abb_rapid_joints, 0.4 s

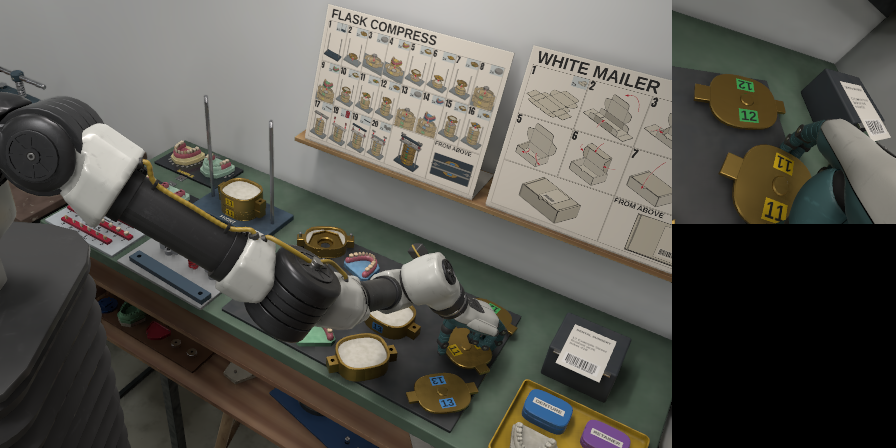R joints -17 57 59 28 -37 71, 233 -765 37, 0 0 -100, 30 -95 0, 79, tips 16 1 125, 24 94 126, 7 96 125, -10 41 57, -22 41 51. Torso joints 451. Base. Camera -635 -529 934, 80 2 -59, 5 -100 5
MoveAbsJ [-16.7,57.5,58.8,28.2,-37.4,71.0], vmax, fine, tool0;
g_MoveTo 78.7;
Set_thumb [15.6,1.1,124.5];
Set_index [23.6,93.8,125.5];
Set_middle [6.6,95.8,125.1];
Set_ring [-10.2,41.5,56.6];
Set_little [-21.7,41.3,51.0];
Set_torso [451.4];
Set_base [0.0,0.0,0.0];

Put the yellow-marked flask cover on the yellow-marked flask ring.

MoveAbsJ [-31.9,67.2,82.9,24.4,-45.4,90.8], vmax, fine, tool0;
g_MoveTo 64.1;
Set_thumb [17.0,32.5,122.3];
Set_index [22.5,77.2,126.3];
Set_middle [6.4,79.3,124.0];
Set_ring [-10.1,43.4,55.7];
Set_little [-21.2,40.9,51.6];
